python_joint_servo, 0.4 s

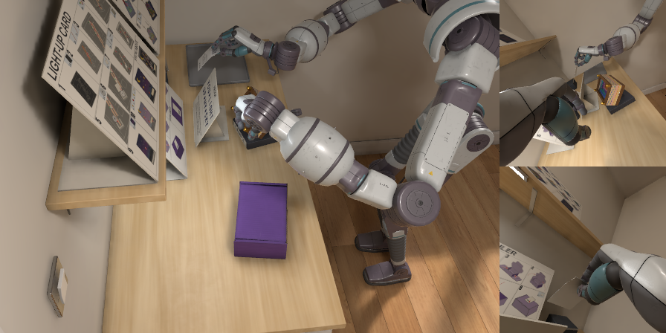R joints 46 43 -50 120 -49 -73 88, 745 -220 1045, 86 -22 -45, 41 -20 89, 0, tips 22 51 152, 25 68 154, 9 56 79. L joints 55 48 -24 106 91 -77 -38, 661 217 1038, 6 -20 -98, -29 93 -21, 26, tips 21 -35 153, 30 -81 155, 6 -81 154. Torso joints 502. Base. Camera 746 1396 2063, -5 -70 -71, -100 7 1
right.servo_j([0.809, 0.753, -0.869, 2.088, -0.862, -1.273, 1.528])
right.gripper.move(0.000)
right.move_thumb(0.022, 0.051, 0.152)
right.move_index(0.025, 0.068, 0.154)
right.move_middle(0.009, 0.056, 0.079)
left.servo_j([0.963, 0.836, -0.411, 1.852, 1.597, -1.340, -0.665])
left.gripper.move(0.026)
left.move_thumb(0.021, -0.035, 0.153)
left.move_index(0.030, -0.081, 0.155)
left.move_middle(0.006, -0.081, 0.154)
torso.move(0.502)
base.move(0.000, 0.000, 0.000)

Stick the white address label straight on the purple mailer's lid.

right.servo_j([0.783, 0.600, -0.977, 2.173, -1.051, -1.463, 1.344])
right.move_thumb(0.022, 0.056, 0.150)
right.move_index(0.026, 0.062, 0.152)
right.move_middle(0.009, 0.056, 0.080)
left.move_thumb(0.022, -0.035, 0.153)
